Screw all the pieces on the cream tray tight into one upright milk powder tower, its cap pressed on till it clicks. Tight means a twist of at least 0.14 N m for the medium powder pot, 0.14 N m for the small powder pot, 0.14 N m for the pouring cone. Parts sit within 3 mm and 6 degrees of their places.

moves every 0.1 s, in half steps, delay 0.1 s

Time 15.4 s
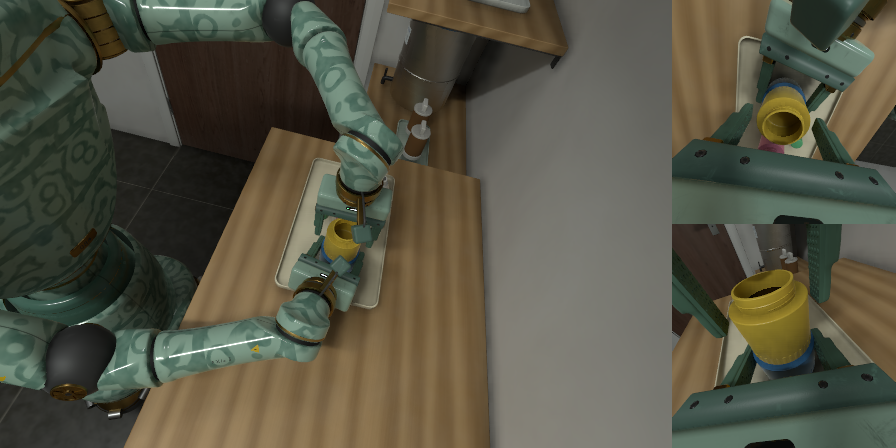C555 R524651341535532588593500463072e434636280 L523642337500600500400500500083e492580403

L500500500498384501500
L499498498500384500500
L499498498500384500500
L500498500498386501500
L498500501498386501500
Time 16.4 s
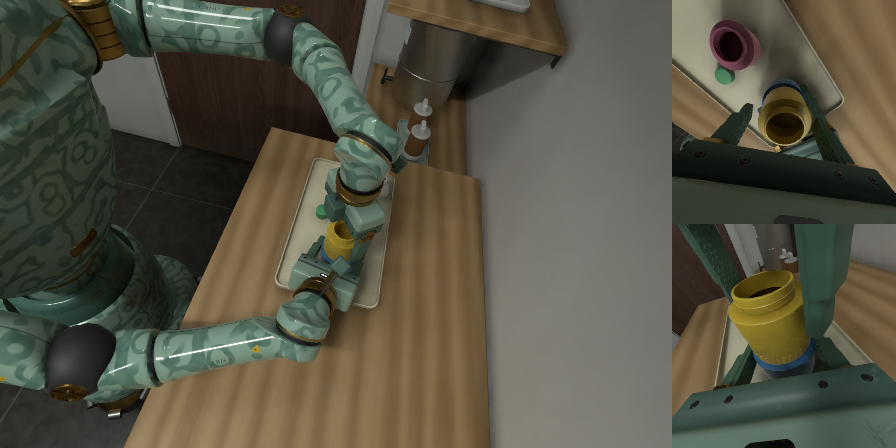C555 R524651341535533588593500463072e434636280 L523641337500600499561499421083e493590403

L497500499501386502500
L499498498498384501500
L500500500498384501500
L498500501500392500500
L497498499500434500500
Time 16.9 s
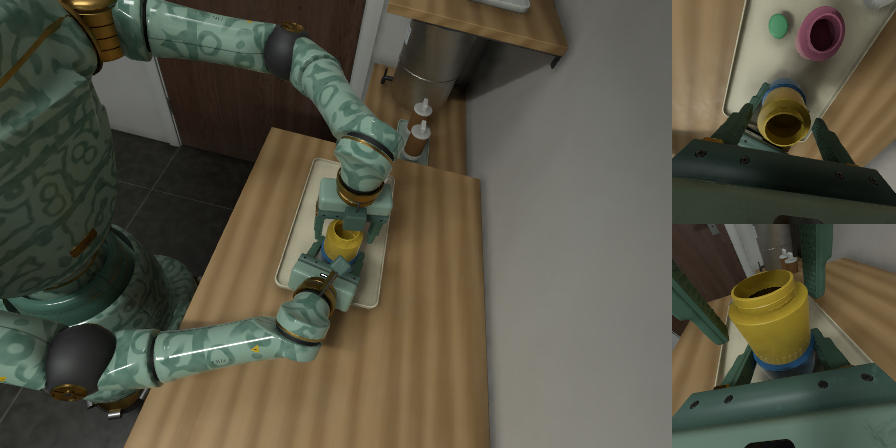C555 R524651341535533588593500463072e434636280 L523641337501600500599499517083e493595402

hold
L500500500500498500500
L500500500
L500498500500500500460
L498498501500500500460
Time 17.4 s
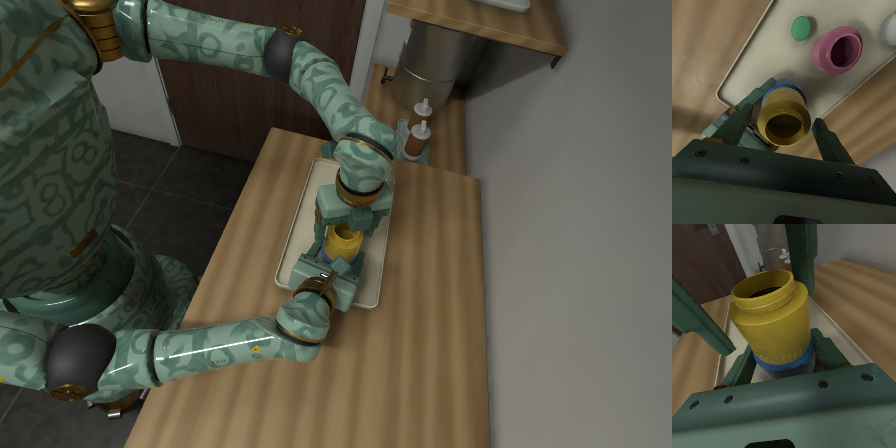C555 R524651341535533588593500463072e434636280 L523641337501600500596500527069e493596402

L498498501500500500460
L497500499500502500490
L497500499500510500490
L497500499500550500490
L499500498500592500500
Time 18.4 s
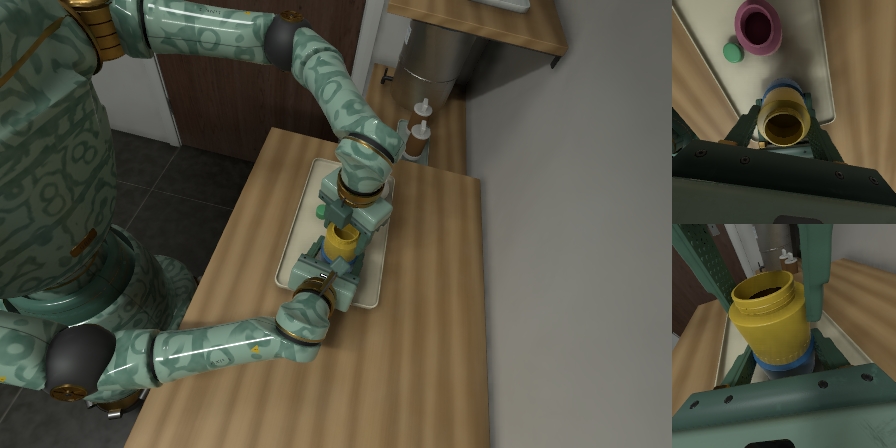C555 R524651341535532588593499463072e433637280 L523642337500600500555500417064e493588403

L497502499501616497500e500488500
L499502498502616499500
L497502499499616498500
L497502499499616498500
L496500498499616498500
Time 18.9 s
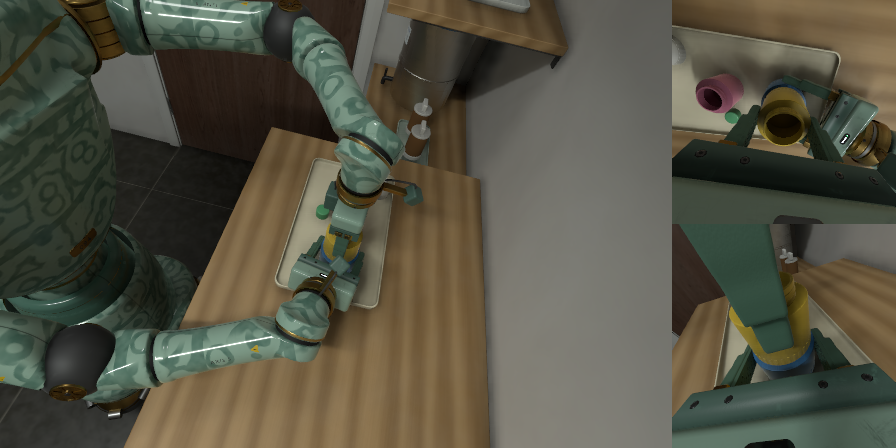C555 R524651341535533588593499463072e434636280 L523642337500600500449500414064e493584403

L496502498500616500500
L496502500500616500500
L496500500499616498500
L496500500499616498500
L497502499500616500500
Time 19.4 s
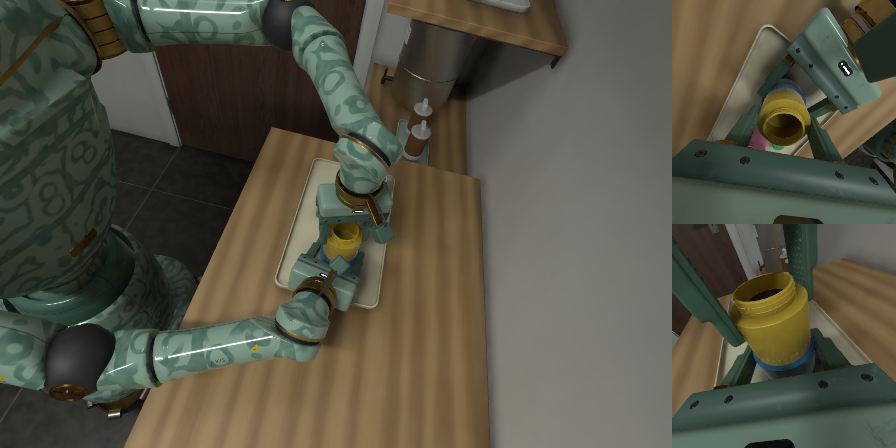C555 R524651341535533588593499463072e434636280 L522642336500600500400500507064e492579403

L498502501502614499500
L498500501499600498500
L498500501499586498500
L498500501499572498500
L498500501499558498500
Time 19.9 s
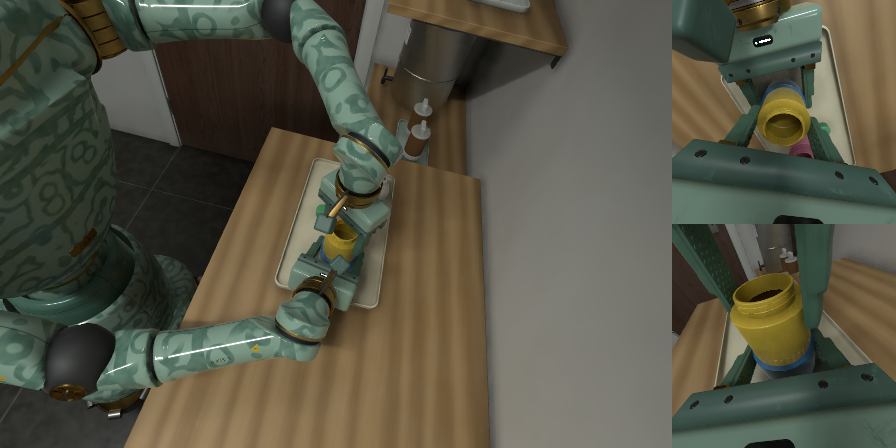C555 R524651341535533588593499463072e434636280 L522642337500600500443500582064e492576402

L498500501499546498500
L500500500500536500500
L500500500500530500500
L498500501499524498500
L498500501499518498500
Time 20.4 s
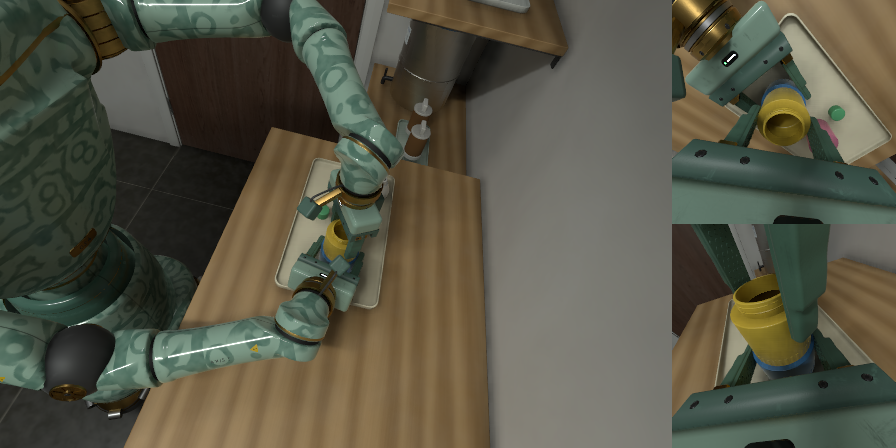C555 R524651341536533587593500462072e433636280 L522642337500600500473500596064e492575402

L500500500499512498500
R500500500500500500500 L500500500500500500500
hold
hold
hold
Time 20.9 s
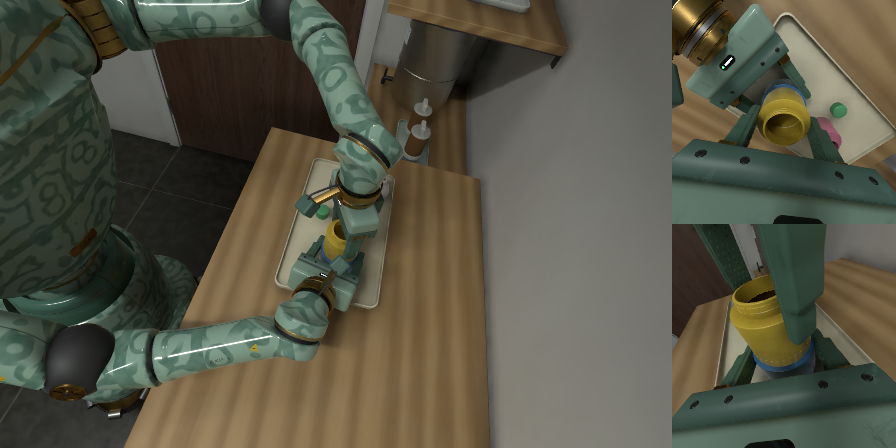C555 R524651341536533587592500462072e433637280 L522642337500600500475500597064e492575402

hold
L498500501500498500519
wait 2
L500498500
L500496500
L500484500500488500500
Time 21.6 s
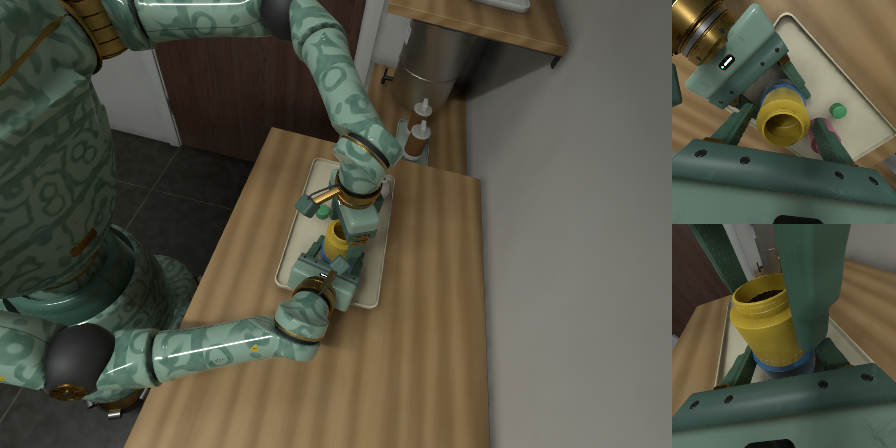C555 R524651341536533587592500462072e433637280 L522642337500600500474500597083e492575402

L498466501500472500500
L497444502500448500500
L498430504498426501500
L500438512498410501500
L501458521500398500500
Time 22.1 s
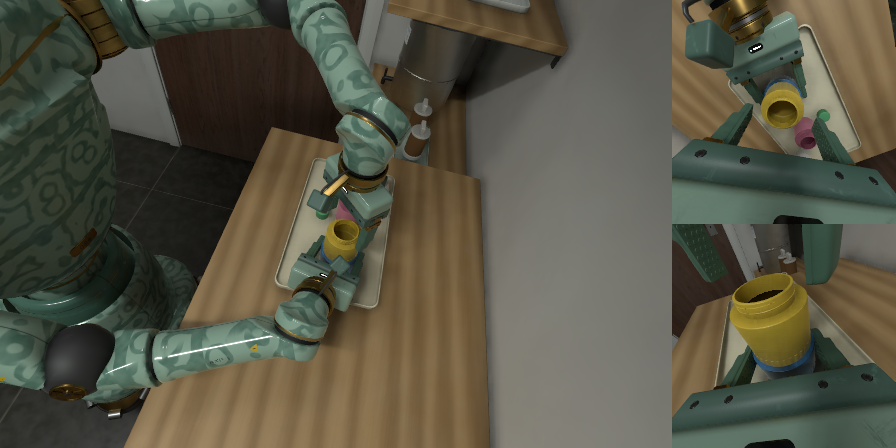C555 R524651341536533587592500462072e433637280 L522629337500600500433500574083e491569404

L500472526500392500500
L501480528500392500500
L501486528499392503500
L502492529499392503500
L503496531500392500500
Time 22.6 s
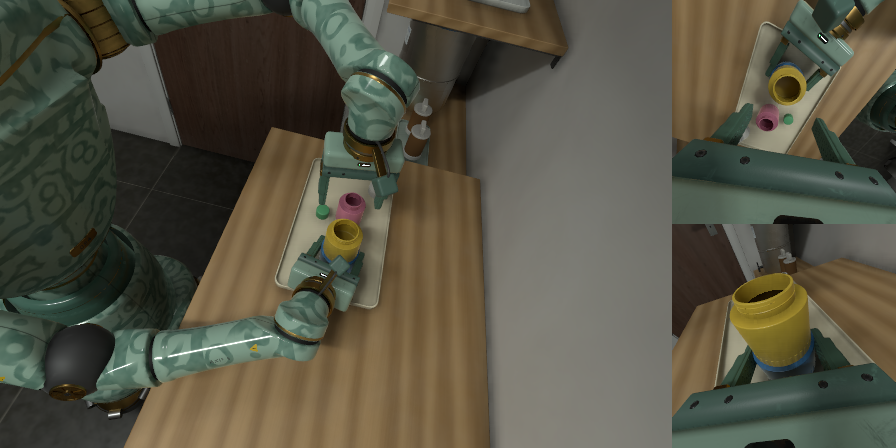C555 R524651341536533587592500462072e433637280 L523623345500600500402500481083e490569410

L505500530500392500490
L506506532500392500500
L507512534501392502500
L510522536498392501500
L513534539500392500500
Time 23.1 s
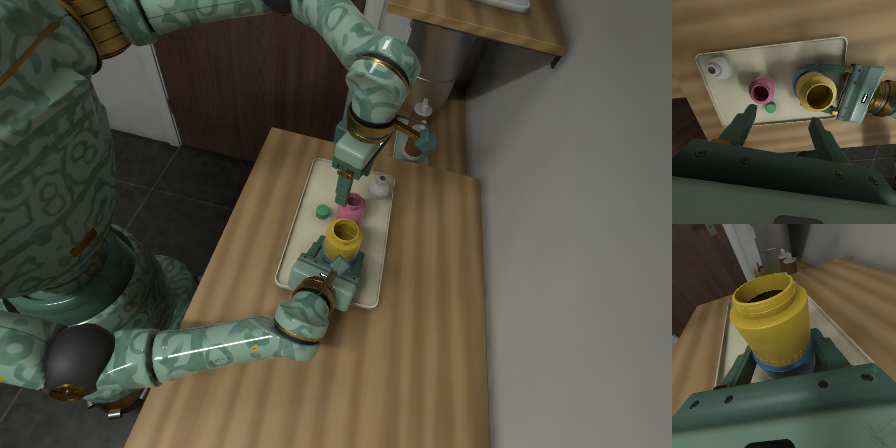C555 R524651341536533587592500462072e433637280 L525625354500600500467500406073e489574418

L513542537501400502500
L513546532500410500500
L511548526500422500500
L509546518500436500500
L504540510500454500500
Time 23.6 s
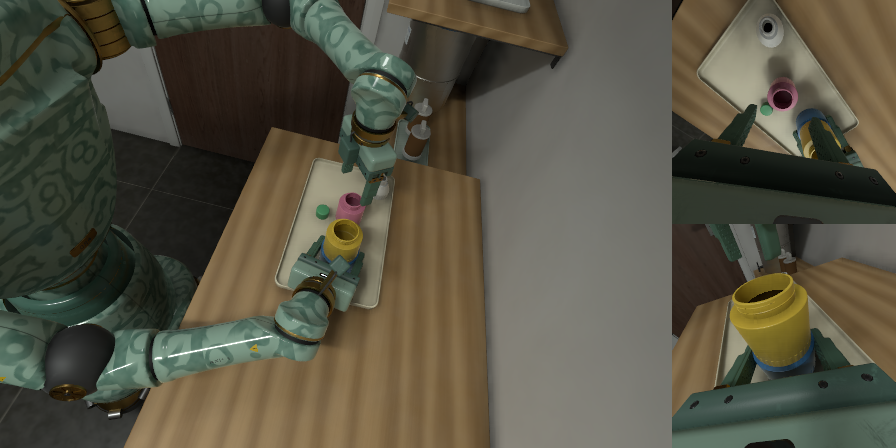C555 R524651341536533587592500462072e433637280 L528637362500600500550500413073e489584423

L500532504500470500500
L498518501500486500500
L498506501500496500500
hold
L500498500
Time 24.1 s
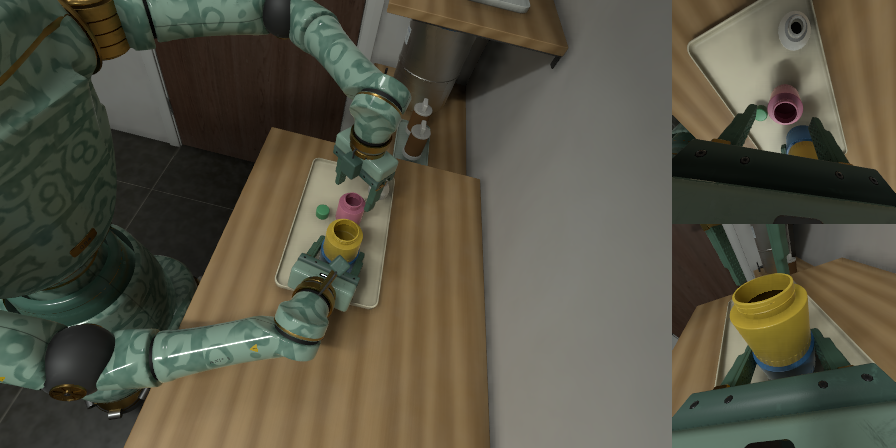C555 R524651341536533587592500462072e433637280 L529643363500600500566500425073e489587424

hold
L500510500
L500526500
L500538500
L500544500
L500538500
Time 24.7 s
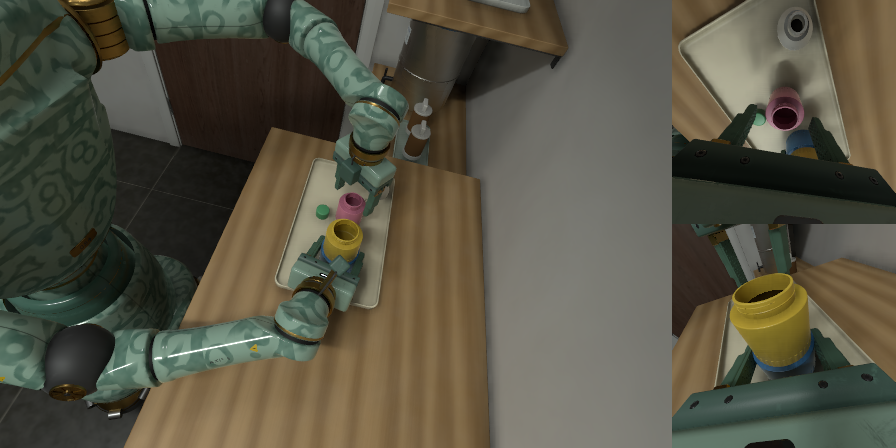C555 R524651341536533587592500462072e433637280 L529650363500600500566500425073e489591423

L500526500
L500514500
hold
L498500501
L498500501500500500460
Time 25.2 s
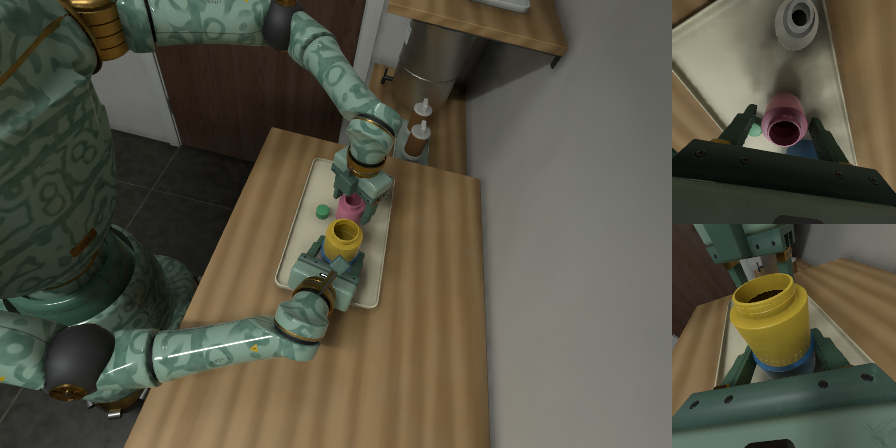C555 R524651341536533587592500462072e433637280 L529655363500600500566500425073e489593423

L498498501500500500460
L499498498500500500460
L500498500500500500490
L498498501500500500490
L498498501500500500490
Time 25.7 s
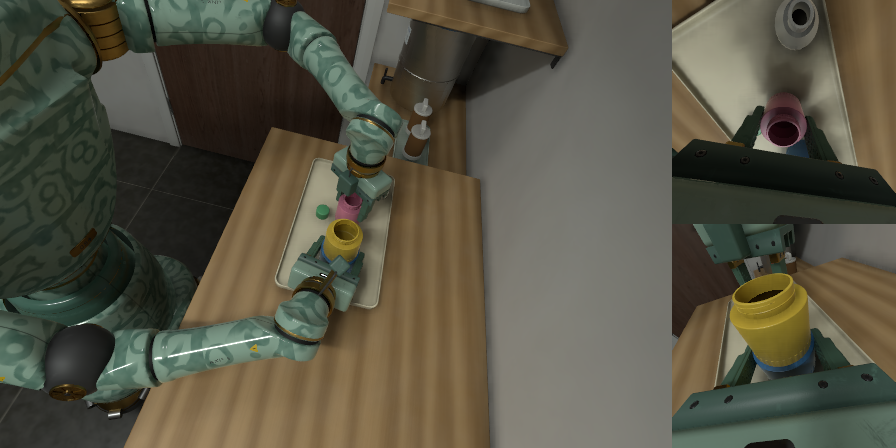C555 R524651341536533587592500462072e433637280 L529655363500600500566500425054e489593423

hold
hold
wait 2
L499484498
L499464498499496498500
L496442493500480500500
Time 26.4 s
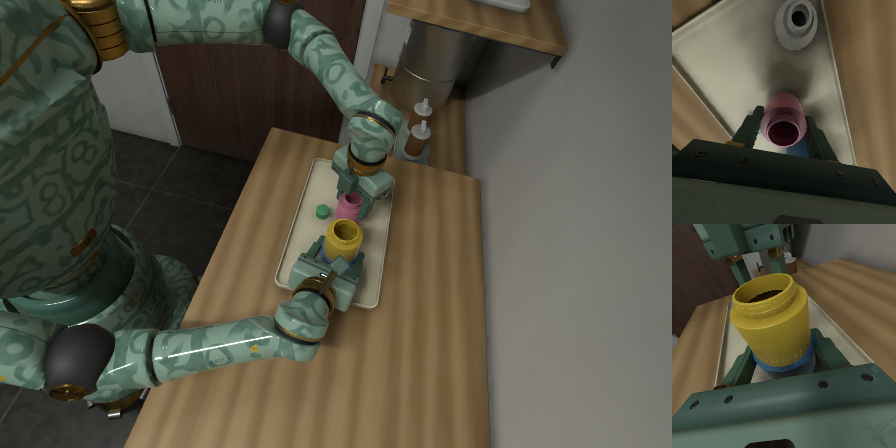C555 R524651341536533587592500462072e433637280 L529651363500600500567500425054e489591424

L495428484500460500500
L492414472500438500500
L488408462501418502500
L486414447499410503500
L484428437498410501500
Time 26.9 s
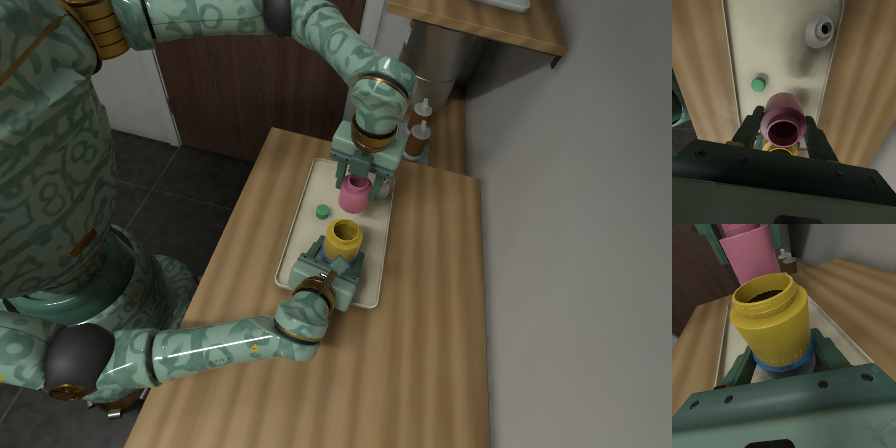C555 R524651341536533587592500462072e433637280 L527629354500600500598500480054e491582416

L482448433500416500500
L479468433500426500500
L483490442500440500500
L489506455498452501500
L493516474498466501500
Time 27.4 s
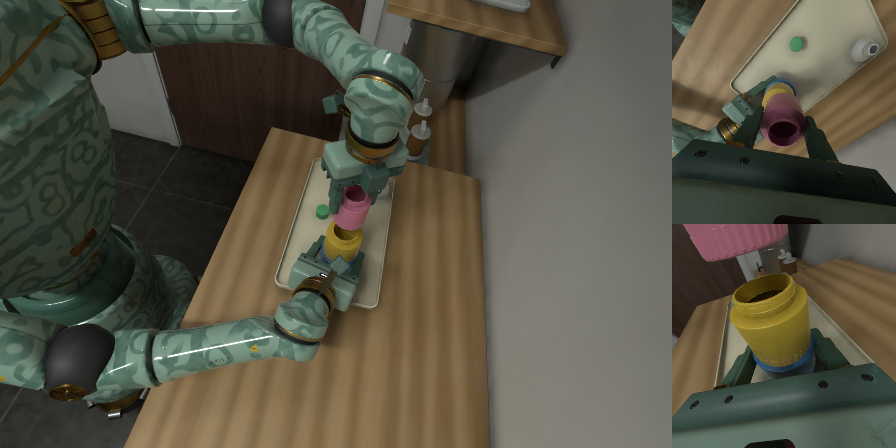C555 R524651341536533587592500462072e433637280 L523622338500600500590500543054e493581402

L496520490500480500500
L499512498
hold
hold
L498500501
hold
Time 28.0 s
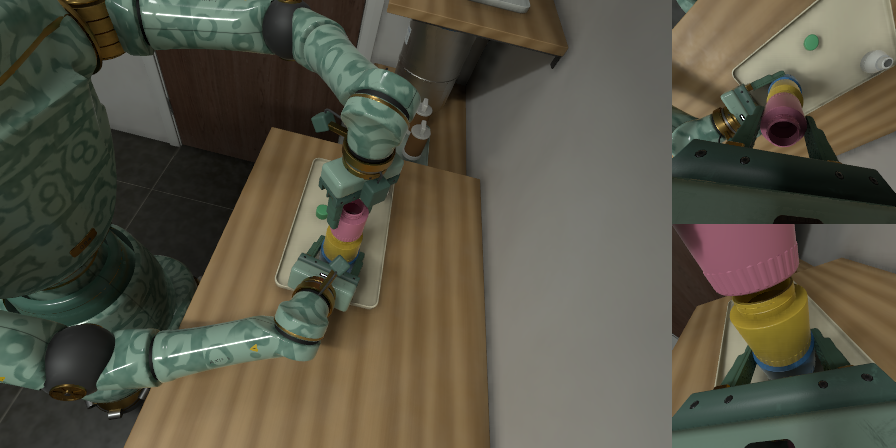C555 R524651341536533587592500462072e433637280 L522625336500600500586500551054e493583401

L499502503
L500506504
L500510504
L499510503
L498510501
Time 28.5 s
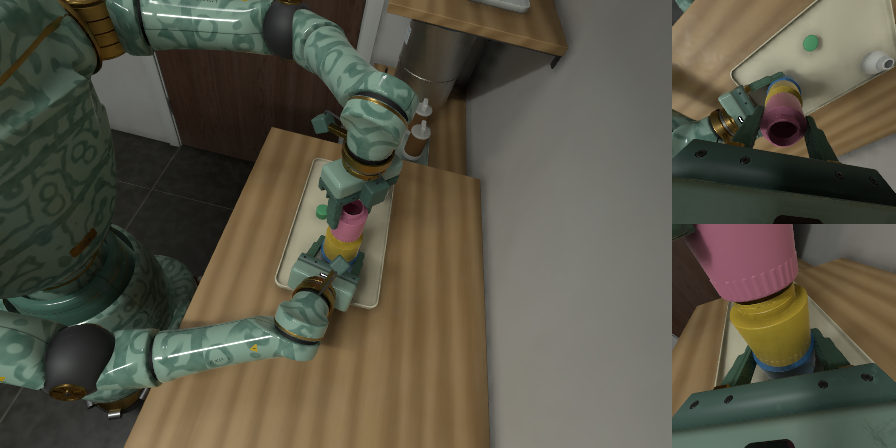C555 R524651341536533587592500462072e433637280 L523627337500600500586500551054e493584402

L498510501
L498510501
L498510501500500500500
L498512501
L500498500
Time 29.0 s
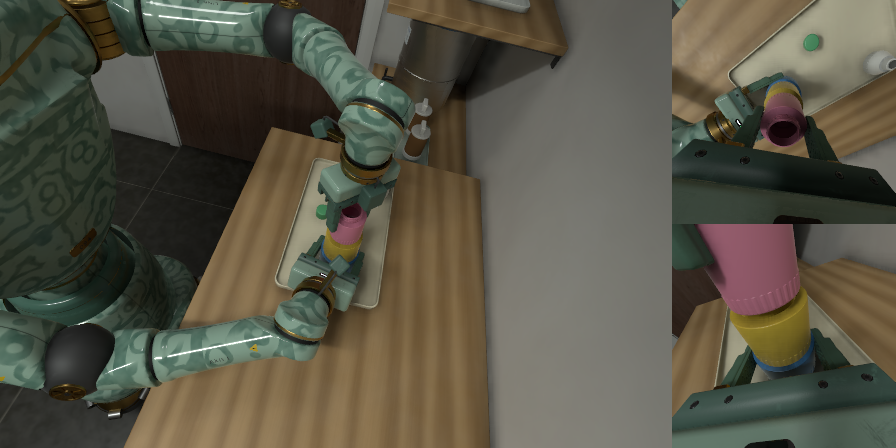C555 R524651341536533587592500462072e433636280 L522629337500600500586500551054e493585402

hold
hold
hold
hold
hold
L498500501500548500500
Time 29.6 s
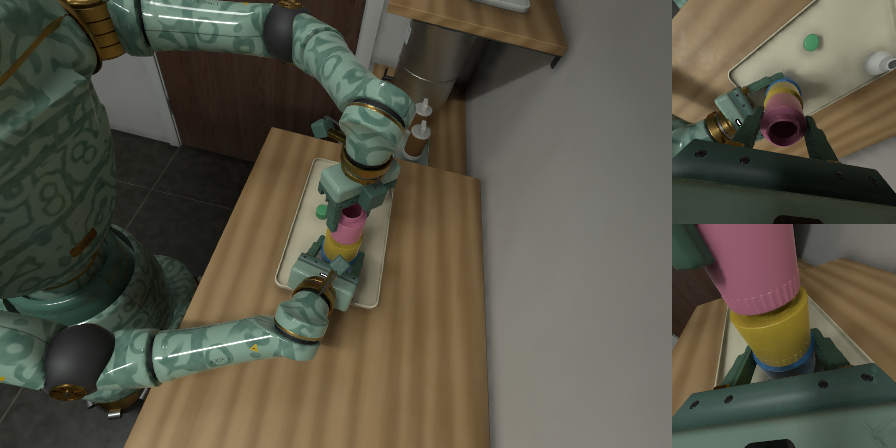C555 R524651341536533587592500462072e433637280 L523629337500600500586500551054e493585402

L500500500500598500500
L499500498500614500500
L499500498500616500500
L498500497500616500500
L498500497500616500500
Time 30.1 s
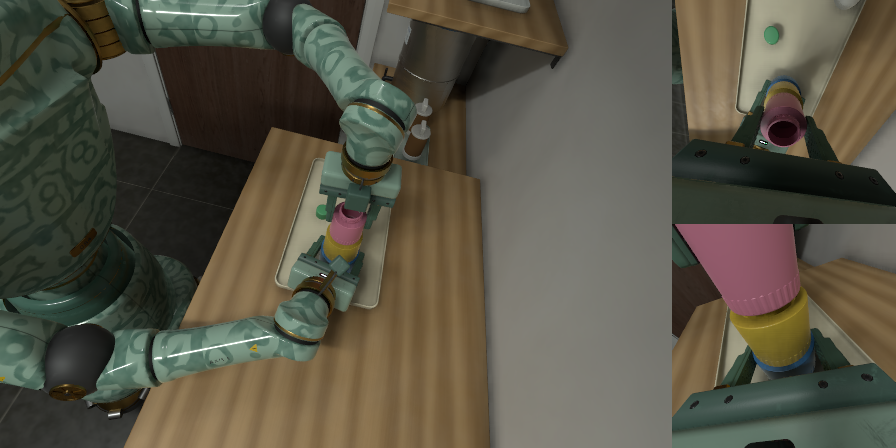C555 R524651341536532587592500462072e433637280 L523629337501600500593500462054e492580403

L496500498500616500500
L496500498500616500500
L496500498500616500500
L496500498501616502500
L494500499501616502500
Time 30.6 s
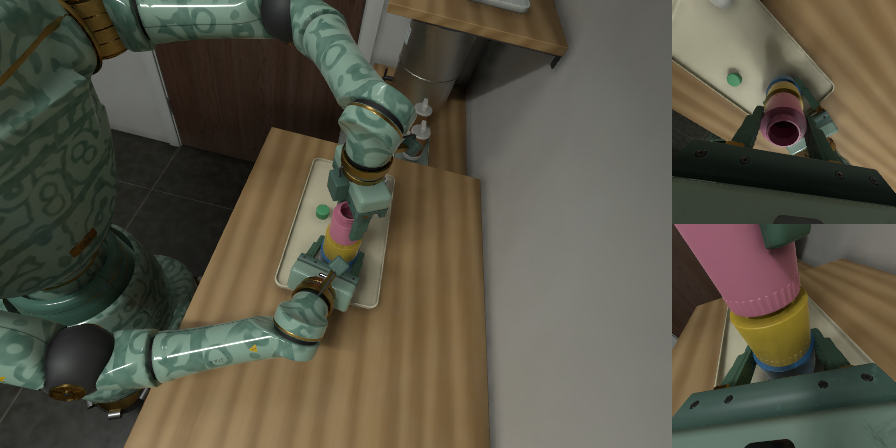C555 R524651341536532587592500462072e433637280 L523629337501600500508500400054e492575402

L494500499500616500500
L493500500500616500500
L494500499501616502500
R500500500 L494500499503616501500
L494500501501616502500
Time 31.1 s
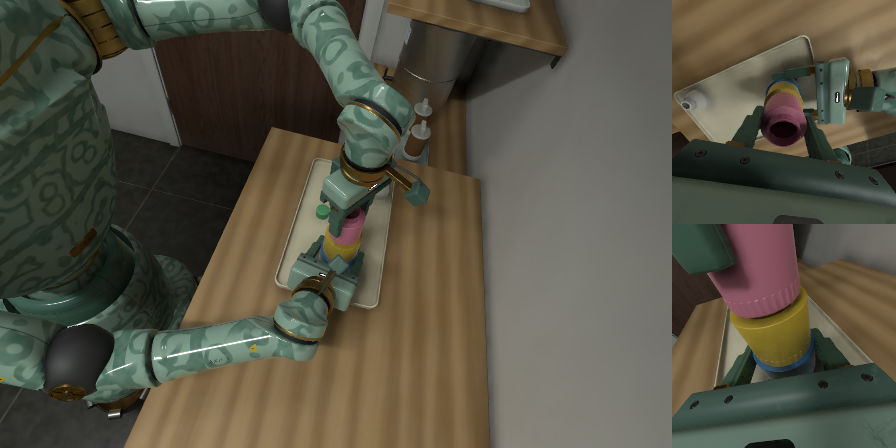C555 R524651341536532587592499462072e433637280 L523629336501600500414501449054e491571402

L495500503501616502500
L495500503500616500500
L495500503502616499500
L497500502503614501500
L497502502503614501500
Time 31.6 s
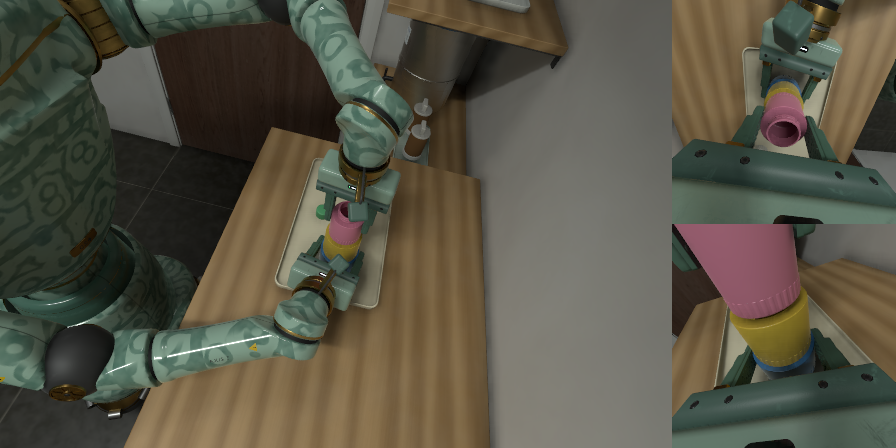C555 R524651341536533587592499462072e433637280 L522629337501600499416501555054e490568402

L498500504503608501519
L498500504501568502500
hold
L500500500500502500500
L499500498500492500500
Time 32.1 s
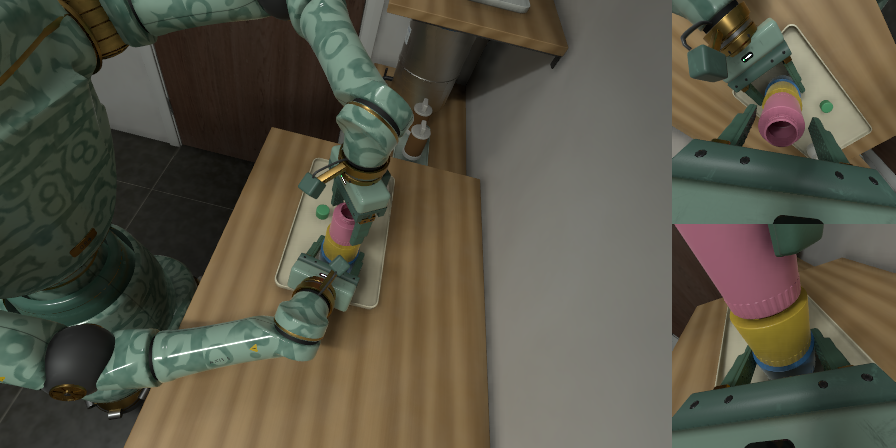C555 R524651341536533587592500462072e433637280 L522630337500600500465500594073e490567402

L497498499500450500500
L498498501500406500500
L501498502498386501500
L501500502498384501500
L500500500500384500500
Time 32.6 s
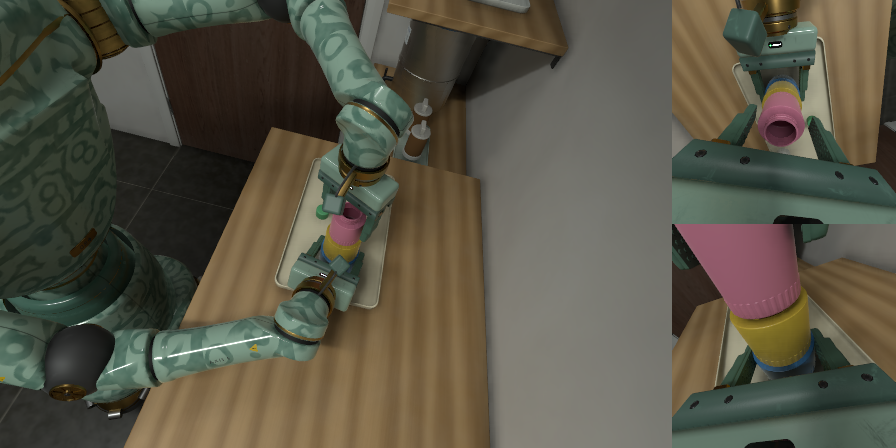C555 R524651341536533587592500462072e433637280 L522629337500600500412500548073e491569403

L499498498500384500500e503514501
L499498498498384501500
L498498501498384501500
L498500501500384500500
L498500501500384500500
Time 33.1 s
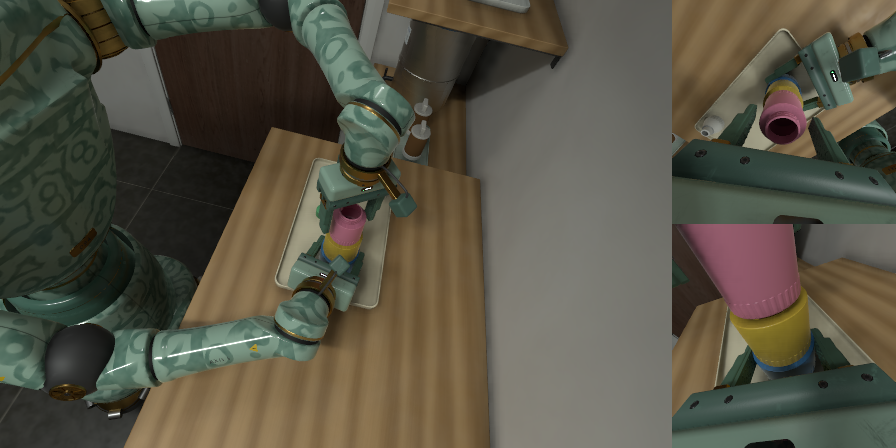C555 R524651341536533587592500462072e433636280 L522629337500600500418500443073e491572403

L500500500500384500500
L500498500498384501500
L500498500498384501500
L498500501501384502500
L500500500501384502500
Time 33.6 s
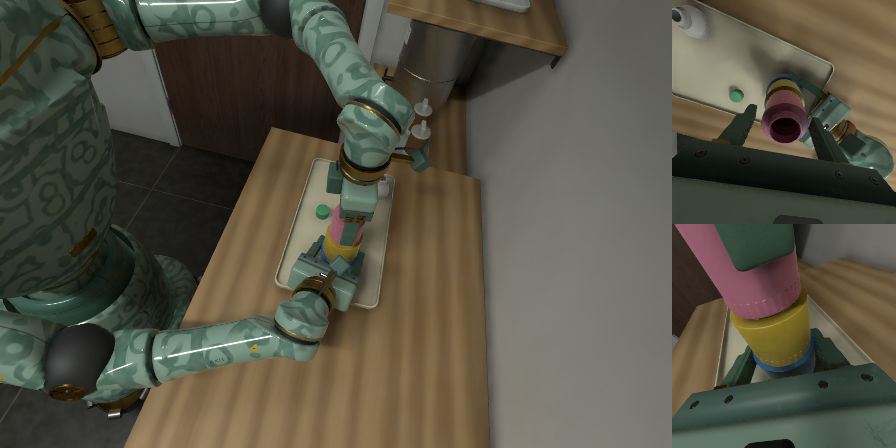C555 R524651341536533587592500462072e433636280 L522629337500600500516500401073e492576403

L499498498498386501500e503522498
L497498499498386501500
L498500501500384500500
L500500500500384500500
L500498500500392500500
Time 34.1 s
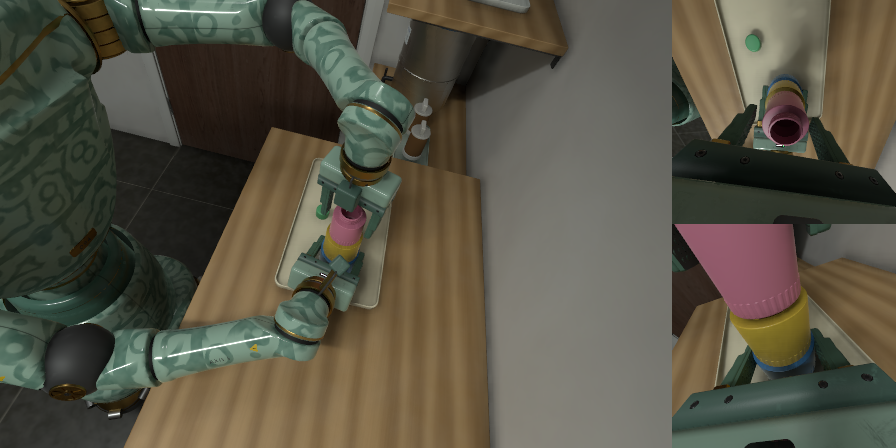C555 R524651341536533587592500462072e433636280 L522629337500600500595499470073e493582403

L498498501501434502500
L497500499499478503500
hold
hold
L498498501501500497460
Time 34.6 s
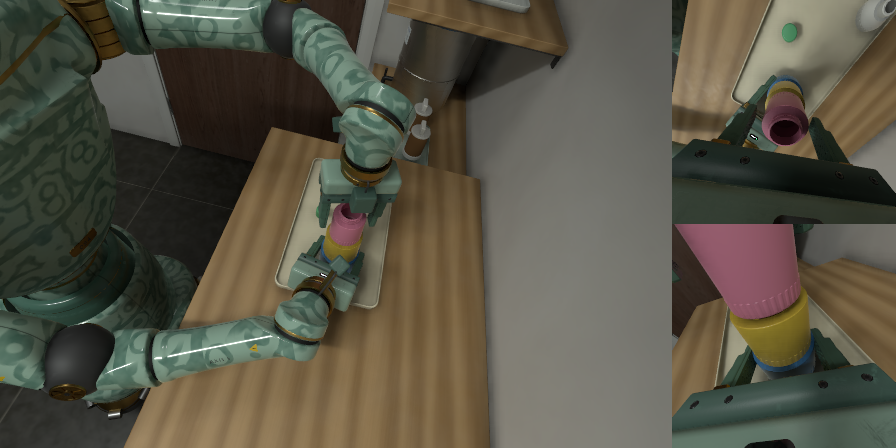C555 R524651341536533587592500462072e433636280 L522629337499600500599501511073e493583402

L498498501501500497460
L500498500500502500460
L498500501499500503490
L497500499500508500490
L497500499500550500490
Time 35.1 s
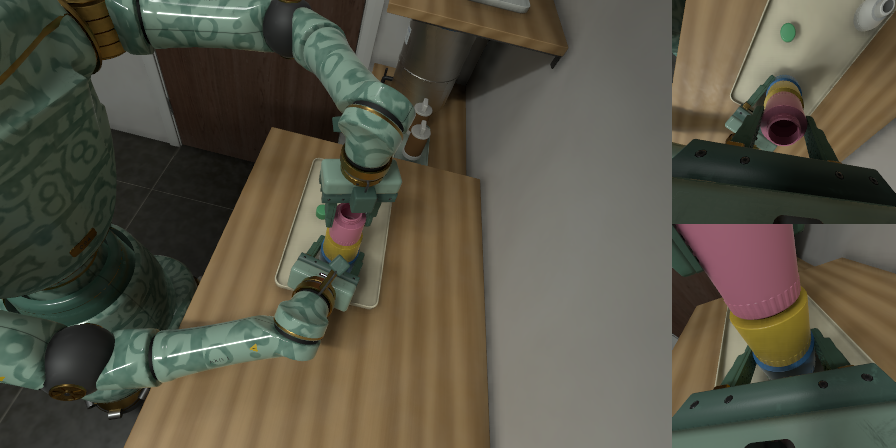C555 R524651341536533587592500462072e433636280 L523629337500600500600500510055e493583403

L497500499500594500500
L497500499500612500500
L497500499500614500500
L497502499502616499500
L497502499502616499500
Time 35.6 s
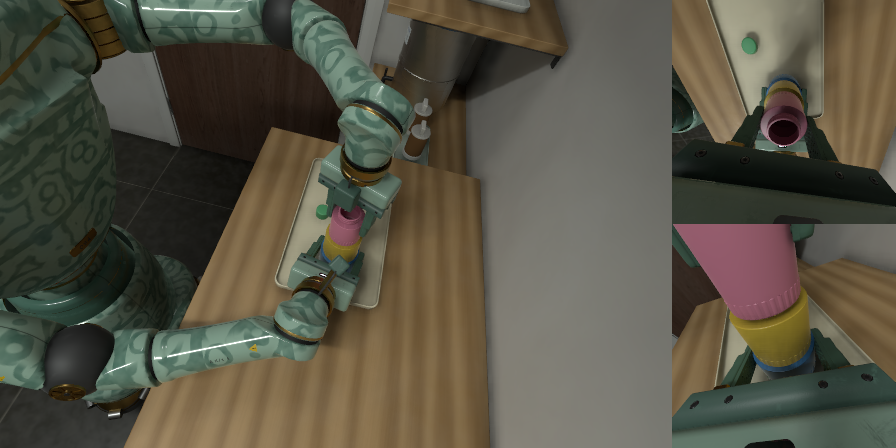C555 R524651341536533587592500462072e433637280 L523629337500600500568499427054e492578403

L497502499500616500500
L497502499500616500500
L497502499500616500500
L496502498500616500500
L496502498500616500500
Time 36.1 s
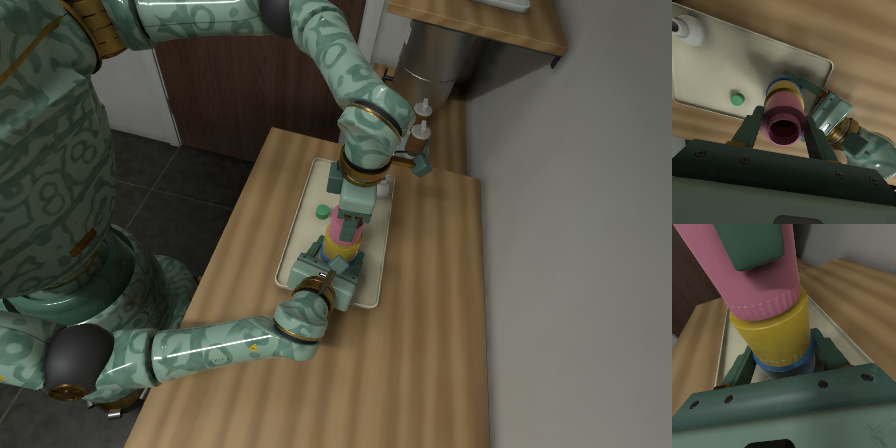C555 R524651341536533587592499462072e433637280 L523630337500600500465500406054e492573402

L496502500500616500500
L496502500500616500500
L496502500500616500500
L496502500501616502500
L496502500501616502500
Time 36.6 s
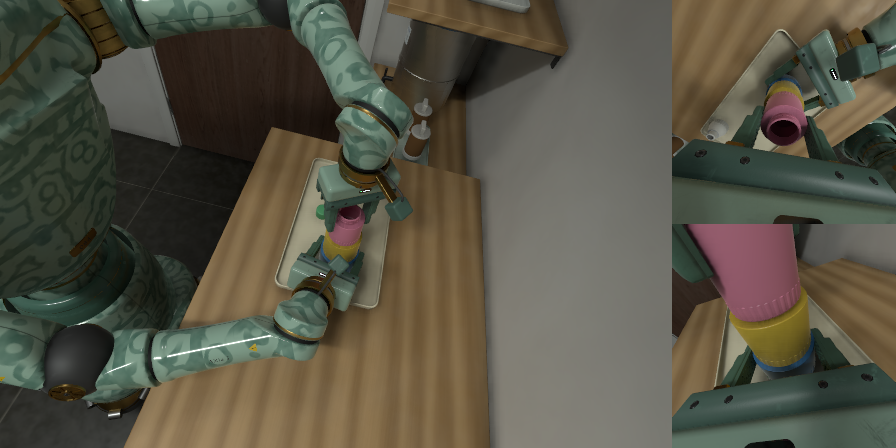C555 R524651341536533587592499462072e433637280 L522630337501600500401501490054e491570402

L496502500501616502500
L497502502501614502500
L497502502501600502500
L498500501501586502500
L498500501501572502500
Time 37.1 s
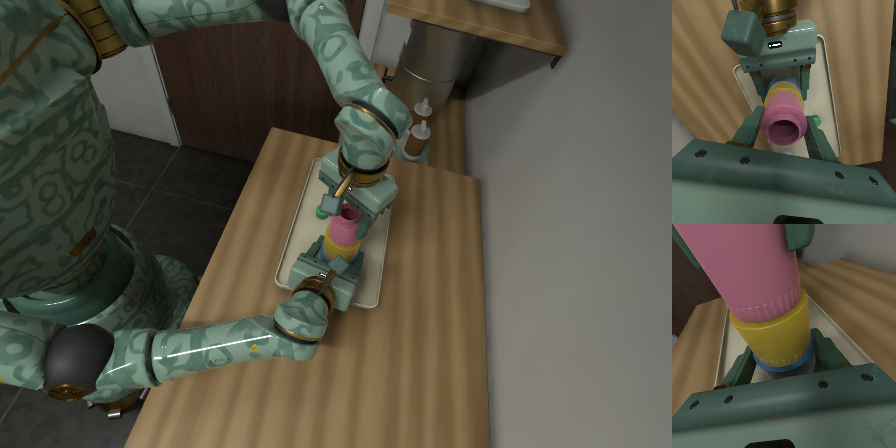C555 R524651341536533587592499462072e433636280 L522630337501600500440501580054e490567402

L498500501501558502500
L497500502501546502500
L498500501501536502500
L498500501501528502500
L498500501500524500500
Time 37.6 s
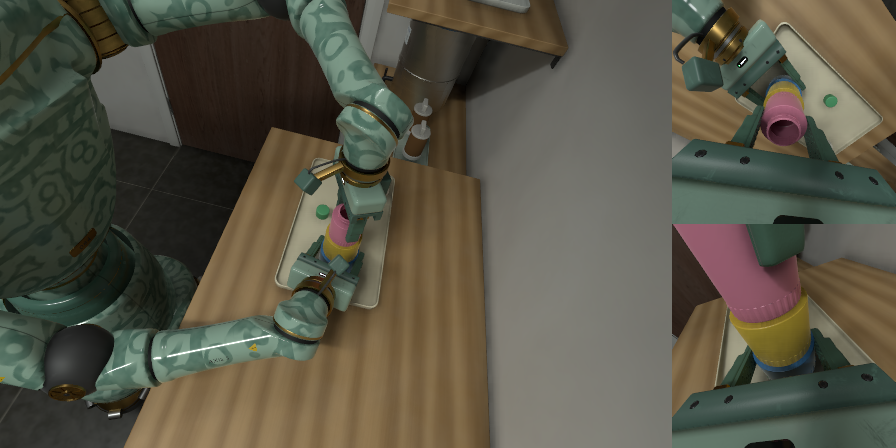C555 R524651341537533587592500461072e433637280 L522630337500600500483500598054e490567402

L498500501500518500500
L498500501500512500500
L497500499500510500500
R500500500500500500500 L500500500500500500500
hold
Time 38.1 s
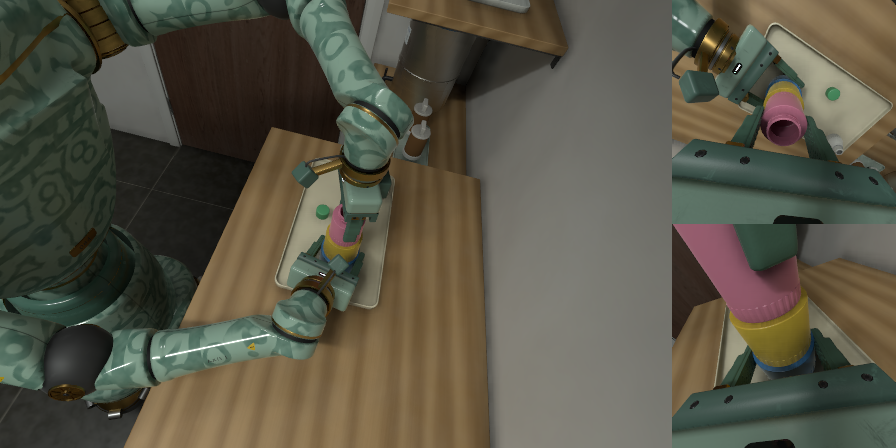C555 R524651341538533586592500460072e432637280 L522630337501600500493500600055e490567402

hold
hold
hold
L498498501500500500518
hold
hold
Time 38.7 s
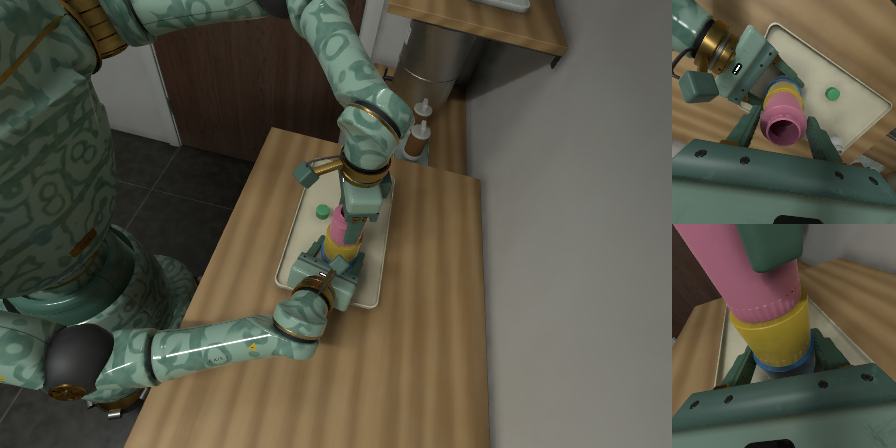C555 R524651341537533587592500460072e433637280 L522630337500600500492500600073e490567402

hold
R498498501 L500496500500496500500
L500482500500480500500
L498464501500460500500
L496448505500436500500
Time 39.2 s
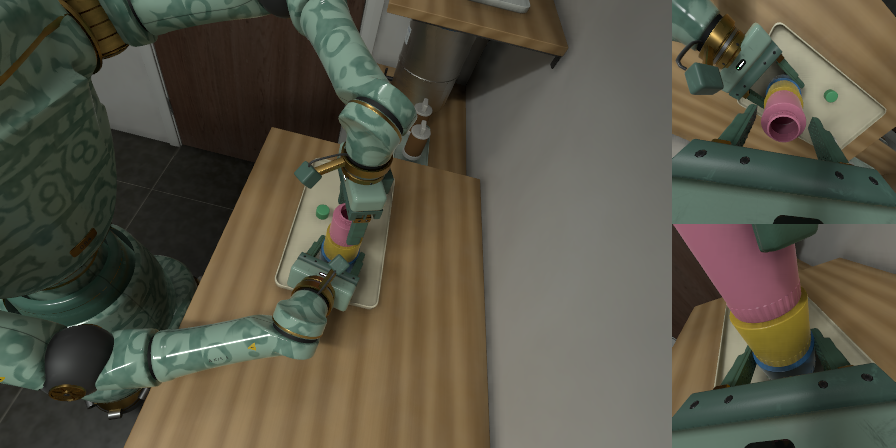C555 R524651341538533587592500460072e433637280 L523626337500600500476500597073e490565402

L498444513498414501500
L502458527498400501500
L504478540498392501500
L503492547500388500500
L503500550501388502500
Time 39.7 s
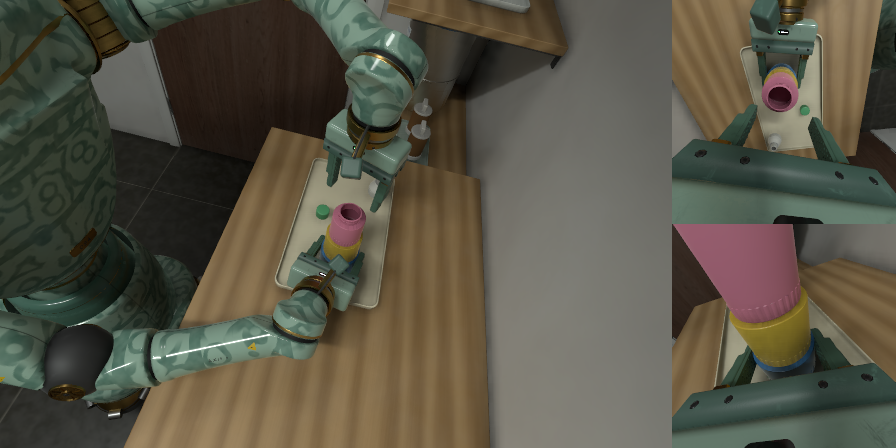C555 R524651341537533587592500460072e433637280 L524617345501600500407501537073e488562409

L503506554499388503500
L504512556498388501500
L508514554500390500500
L511514552500388500500
L514518550498388501500
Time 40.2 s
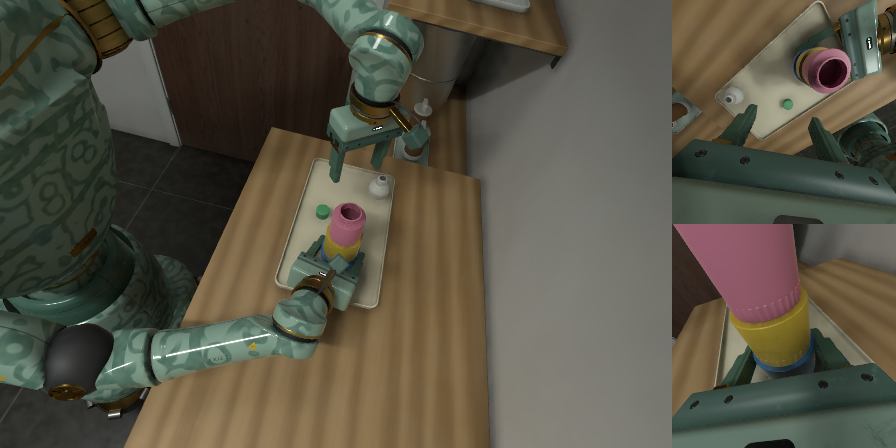C555 R524651341538533587592500460072e433637280 L526620360501600500423500436073e486567421

L519520549499388503466
L522522547499388503500
L527526544500388500500
L532530541500388500500
L538532538500390500500
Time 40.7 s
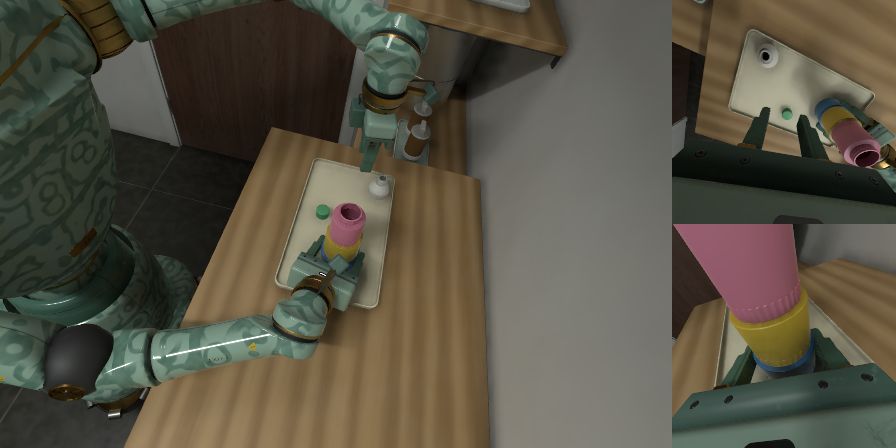C555 R524651341538533587592500460072e433637280 L533627372500600499520499402039e486574428

L544536536501390502500
L543538532498390501500
L538540528500396500500
L533542527500406500500
L526542519500422500500
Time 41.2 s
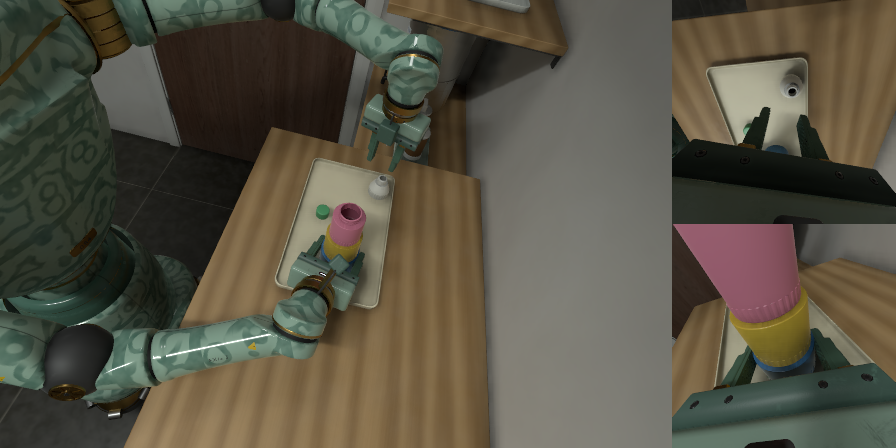C555 R524651341538533587592500460072e433637280 L544639381500600500593500464039e487582426

L517540513500438500500
L509534506500454500500
L502526503500468500500
L500514500
L500504500501496497500
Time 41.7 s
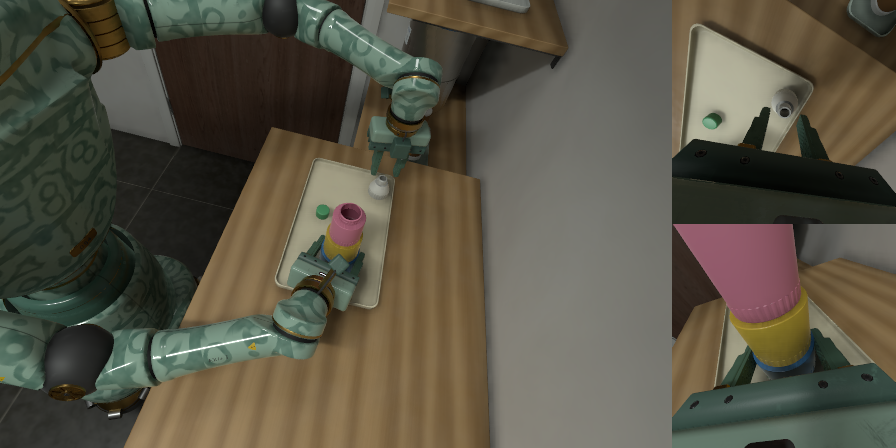C555 R524651341538533587592500460072e433637280 L547647383500600500600500503039e488587425

hold
L498498501500500500500
hold
hold
L497508499
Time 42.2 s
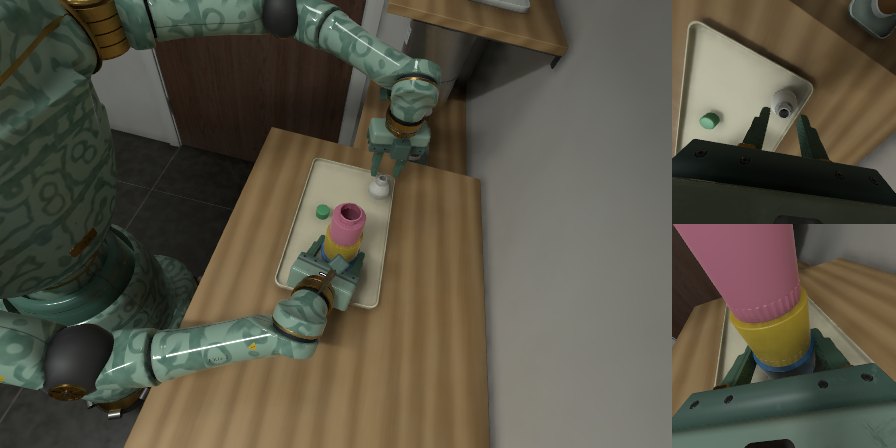C555 R524651341538533587592500460072e433637280 L547647383500600500600500503039e488588425

L497518502
L497520502
L498516501
hold
L500502500
